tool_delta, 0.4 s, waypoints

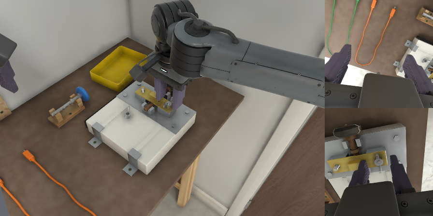R 27 466 437, 0 100 1, 79 0 -62, 40. L -259 290 253, -9 99 5, 44 0 90, 94. Camera 1412, 2 75 66, 100 -2 0

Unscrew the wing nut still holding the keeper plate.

R500500500500500500460 L500500500
